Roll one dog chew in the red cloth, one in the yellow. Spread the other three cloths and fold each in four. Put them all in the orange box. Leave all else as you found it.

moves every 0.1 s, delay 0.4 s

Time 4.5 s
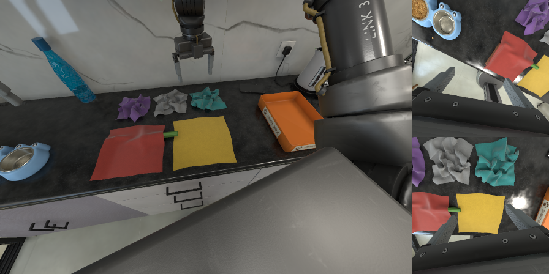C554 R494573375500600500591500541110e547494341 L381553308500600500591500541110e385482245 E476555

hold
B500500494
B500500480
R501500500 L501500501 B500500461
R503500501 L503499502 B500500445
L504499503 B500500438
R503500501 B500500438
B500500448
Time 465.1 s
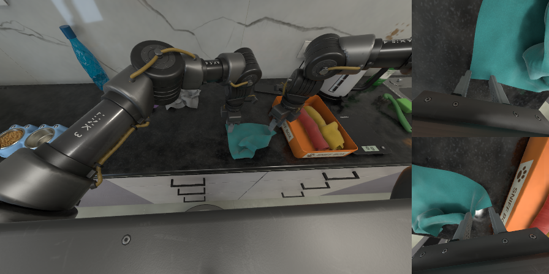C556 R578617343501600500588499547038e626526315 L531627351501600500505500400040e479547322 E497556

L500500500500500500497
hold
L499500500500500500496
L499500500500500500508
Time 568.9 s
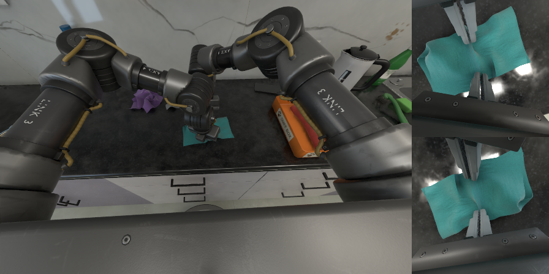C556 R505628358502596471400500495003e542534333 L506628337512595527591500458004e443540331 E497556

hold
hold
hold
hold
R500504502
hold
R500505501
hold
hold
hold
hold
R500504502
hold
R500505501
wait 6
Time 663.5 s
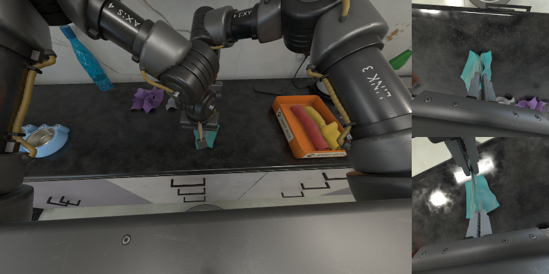C556 R504603351496595469401501516003e554517331 L500603328506596526401501517006e447501317 E497556

R507494487497515499500 L496494491497515499500
R507495485497515499500 L496495491496516499500
R508496484496515498500 L496496491496516499500
R508496484496516498500 L497497491496516498500
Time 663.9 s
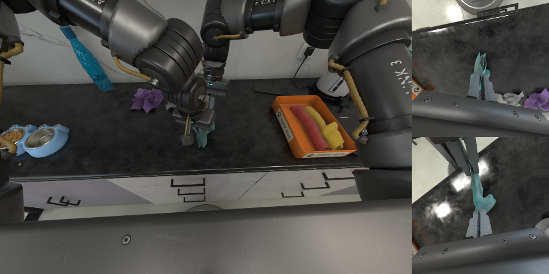C556 R507598346489594468407502537003e565516332 L498598325512597522408503538006e438499316 E497556

R508496483496516498500 L497497490496517498500
R508497481496516498500 L496497489496517497500
R507497479496516498500 L497497488496518497500
R507498478496516498500 L497498488496517497500e485503498
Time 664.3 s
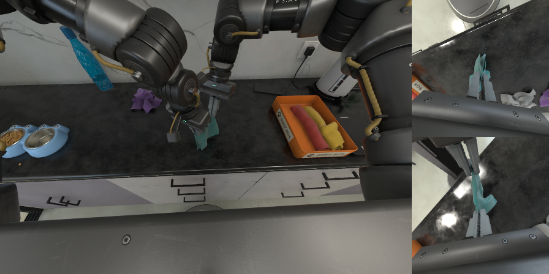C556 R510596340485593466417506555003e575519333 L497596321517597514418506557006e431499316 E497556

R506498478495516497500e522507498 L497499489496517497500
R506499477495515497500e519507498 L497499488496517497500
R505498476495515497500e518505497 L498499486496517497500
R505500473495516496500e517509498 L498500484495517497500
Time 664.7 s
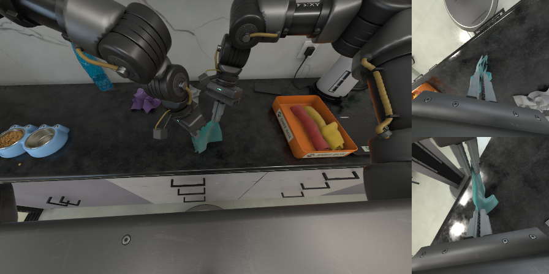C556 R513595332479592466431511571003e585522332 L496595317523597504434513574006e423501316 E497556

R505500470494516495500e516511499 L498500481495518496500
R505501466494516495500e515511499 L499501480494518495500
R504501464494516495500e512508498 L499502477494519495500
R503502463493516495500 L499502476493518495500
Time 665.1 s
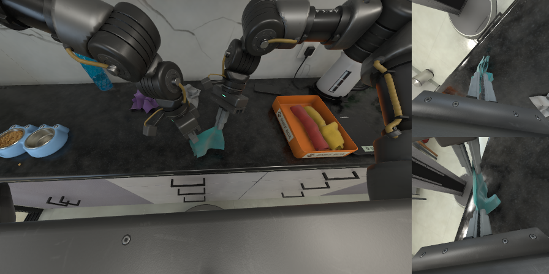C556 R515595323476590465448519583003e593524331 L495595312527596493453519586006e419503316 E497556

R503502464493515495500 L499502476494516495500
R503502467494512495500 L500502478494514495500
R503502471495510496500 L500503480495511496500
R502504477496507497500 L500504484496508497500
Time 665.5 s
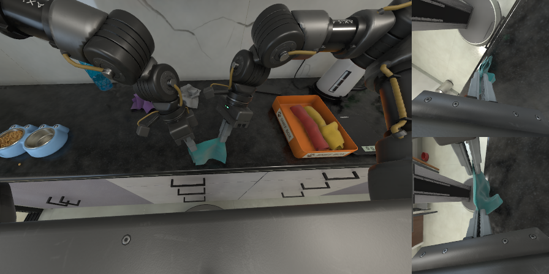C556 R517595310474589463468528590003e598528331 L494595303529593478477529593006e415507317 E497556

R501506480496505498500 L500506486496506497500
R501508484497504499500 L501508487497505498500
R501509486497503499500 L500509488497504498500
R501509488498503499500 L500509490498503499500
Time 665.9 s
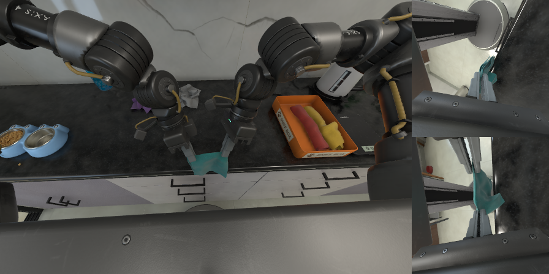C556 R518596298474588461483536592003e599531331 L494597295530590468494536593006e413511319 E497556

R501507490498502499500 L500507493498502499500
R500504494 L500505496
L500502498
hold
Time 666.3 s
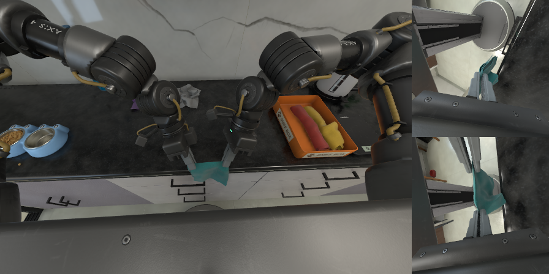C556 R518600292473587459488539591003e598535332 L494600291531587462500540592006e413516321 E497556

R500500500
hold
hold
hold
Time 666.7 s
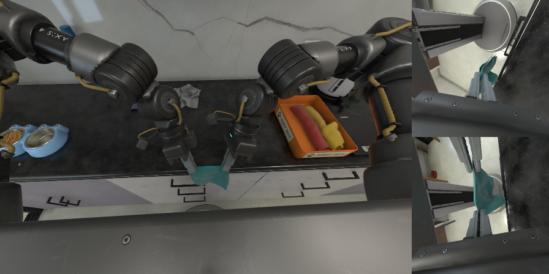C556 R519601291474587458489541591003e598536332 L494601290531587461501540591006e414517321 E497556

hold
hold
hold
hold
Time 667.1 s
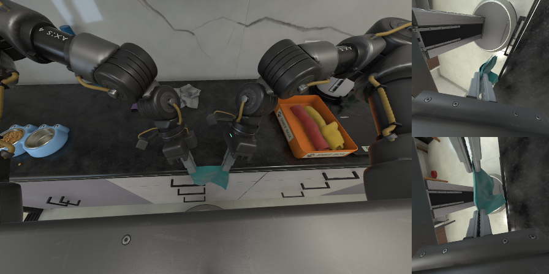C556 R519601291474587458489540591003e598536332 L494601290531587461501540591006e414517321 E497556

hold
hold
hold
R500503494498500499500 L500503493498501500500
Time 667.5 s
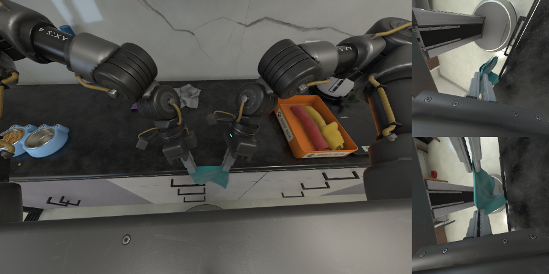C556 R519601291474587458489540591003e598536332 L494601290531587461501540591006e414517321 E497556

R500506487496500499500 L501506487496501500500
R500509484495500499500 L501509484495501500500
R500511487496500500500 L501510487496501500500
R500513492497500500500 L500512491
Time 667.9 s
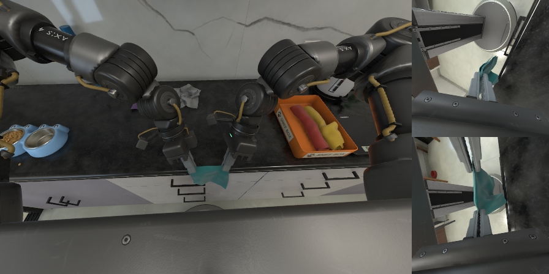C556 R519601290474587457489541590003e598536332 L494601289531587461502541591006e414517322 E497556

R501515497 L500515497499500500500
R501518501 L500518500e502512505
R500519502 L500519502e502513505
R500519502 L500518502e503513504
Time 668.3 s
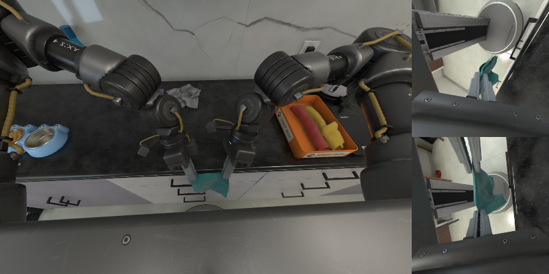C556 R519605285474584453489546588003e597542333 L495605284530584456503546589006e415522324 E497556

R500517503 L500517503e502513504
R500515507501500500500 L499516507501500500500e500511503
R499513513502500500500 L499514513502500500500e500508502
R499512521504501500500 L499512521503500500500e499504501
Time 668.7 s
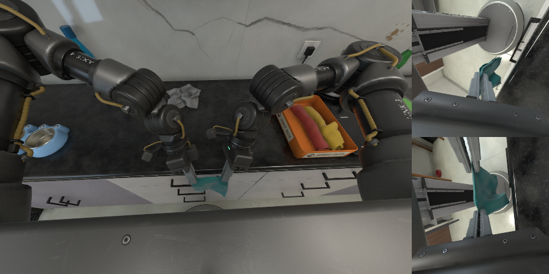C556 R519612286475584452489547588003e596548334 L495612284530584455502546589006e417528325 E497556

R499511527505501500500 L499511527504499500500
R499510530505501500500e501496501 L498509530505499500500
R498508530505501500500 L498508531506499500500
R498505530506501500500 L498505530506499501500
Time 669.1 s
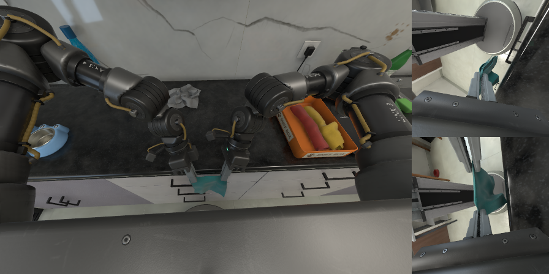C556 R518618290474585454489544589003e597551334 L494618289530585457502544590006e417531326 E497556

R499504528506501500500 L499504528506499501500
R499503528505501500500 L499502527505499500500
R499503528505501500500 L499503527505499500500
R498502528505501500500 L498503528505499500500
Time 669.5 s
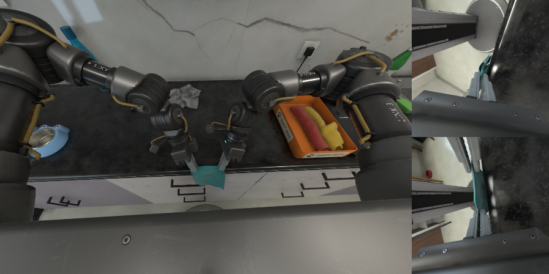C556 R518622302474588460489538592003e597550333 L494622301530588464501538593006e416532326 E497556

R498502528506501500500 L498503528506500501500
R499502527506501500500 L499502528506499501500
R499502527506501500500 L499501528506499501500
R499501528506501500500 L499501528506499500500e503495499
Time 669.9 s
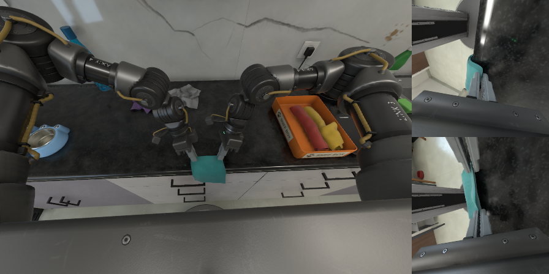C556 R517623313473590466490532594003e596549334 L493623312531590470500532595006e416531326 E497556

R498501529506502500500e497493501 L498501528506499500500e504495499
R498501530506502500500 L499501529506499500500e504497500
R499501528506501500500 L499501528506499500500e504497500
R499502525505501500500 L499502525505499500500
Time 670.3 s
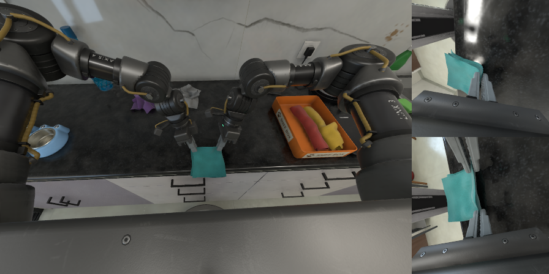C556 R517624323473593473491525596003e595547334 L493623322530593477499524597006e417529326 E497556

R499503520504501500500 L499502521504499500500
R499503515503501500500 L499503515503500501500
R499505510503500500500 L499505510503500501500
R500506507 L500506506
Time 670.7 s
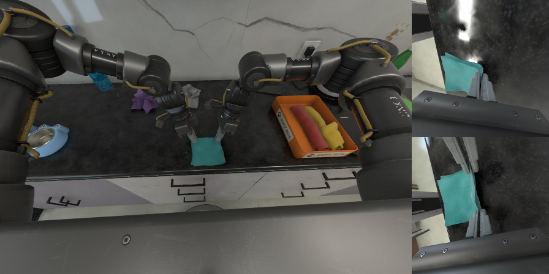C556 R516624334472594481492518598003e594545334 L492623333530594484498517598006e419528326 E497556

R500506505502500500500 L500506505
hold
hold
hold
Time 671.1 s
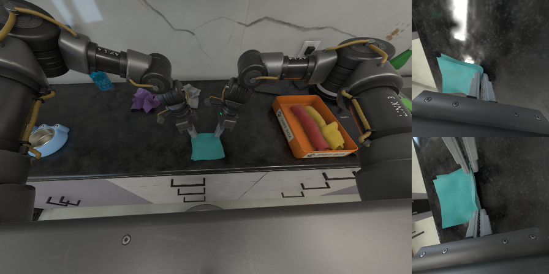C556 R516625339472595484493515599003e593545335 L492625338529595488497514599006e420528326 E497556

R516500501500501501510 L515500501500500500497
R532500502500501501506 L532499502500500499503
R550500503 L550499503
R557500503500500500504e546494482 L558499503501500500510
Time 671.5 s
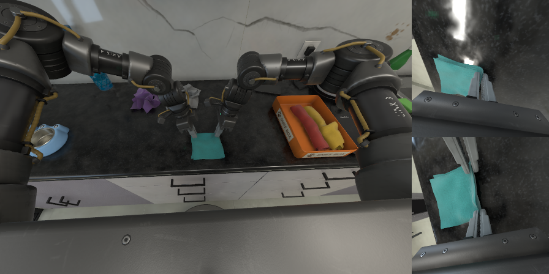C556 R516626340472595485493514599003e593546335 L492626339529595488497514599006e420529327 E497556

R560499503 L560499503
R559499503500500500511 L559499502500500500506
R555500503 L555499503
R550500503500500500504 L550499503500500500504
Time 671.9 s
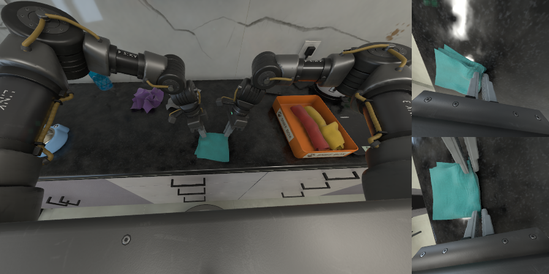C556 R532626341471595485493514599009e607545329 L508626340530595488497514599014e434531329 E497556

R538499503 L538499503
R526499503500500500503 L526498503
R512499504 L511498505501499499500
R504499507 L502499507501499499505
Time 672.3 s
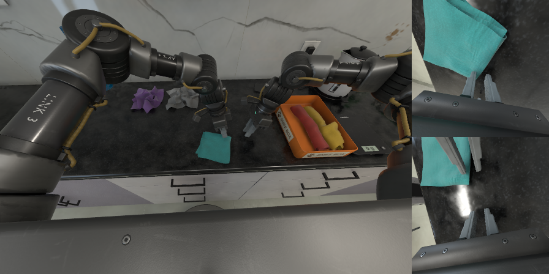C556 R554626342471595485493514599024e623545320 L529626341530595487497514599024e455534328 E497556

R499498510501500500500 L498499510502500499500
R499499512502500500505 L498499512502500500503
R500498512503500500500 L499498511502500500500
R500497509502500500508 L499497508502500500507
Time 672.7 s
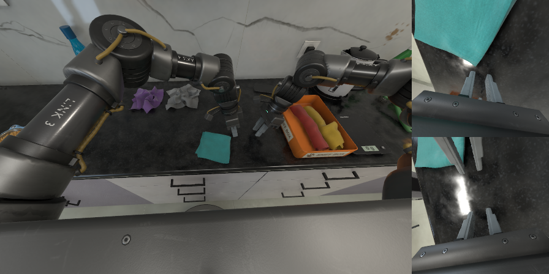C556 R561626344471594485493513599027e628544317 L537625343530595488497513599029e462535327 E497556

R500491505502501500500 L498491504503500500500
R501484501503501500506e505488495 L497484502503499500507
R503476499 L496475500503499500500
R504470498502500500503 L496470498502500500503
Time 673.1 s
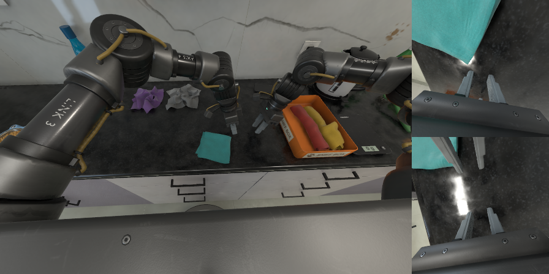C556 R561625348471595488493511599040e626544318 L536625347530595490497511599039e462534326 E497556

R505466496502500500500 L495466495502500500500
R506464493502500500503 L494465492
R508462486e511471484 L494462486
R508459481e512468481 L494460480500500501504
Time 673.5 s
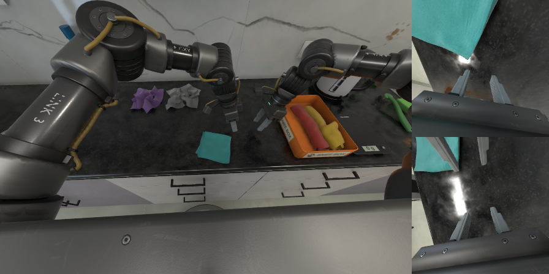C556 R562617349471595491494508600049e628538316 L535616347530595494496507600049e460528326 E497556

R508459477e512469479 L493459476501500501500
R508462476500500500500e512474478 L494461475
R508467479e510476479 L494466479
R506474484500500500503e508480482 L496474483e491478491
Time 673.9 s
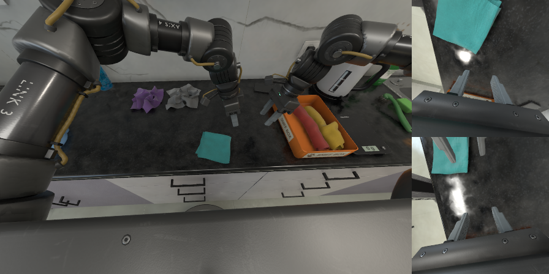C556 R565602344470595493494506600052e633528310 L533602342530595496496506600053e455517323 E497556

R503485491e504488490 L497486490
R501494496 L499494496
hold
hold
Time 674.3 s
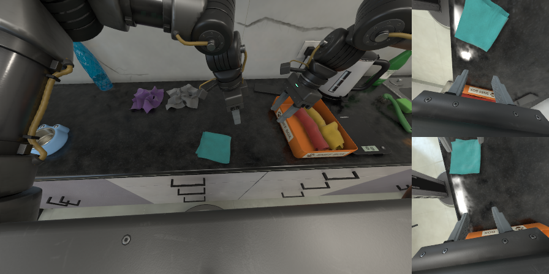C556 R568589336470595494494505600052e637519302 L530588334530595497496505600053e450507320 E497556

hold
hold
hold
B500500498
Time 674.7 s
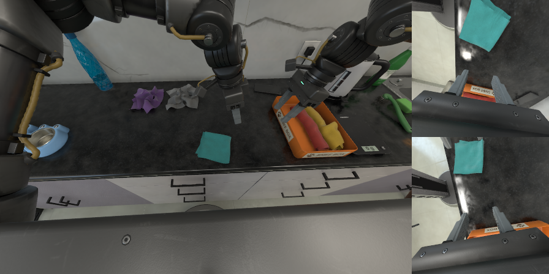C556 R568588335470595493494505600055e637518301 L530587333529596496496505600053e450505319 E497556

B500500494
B500500487
B500500479
B500500472
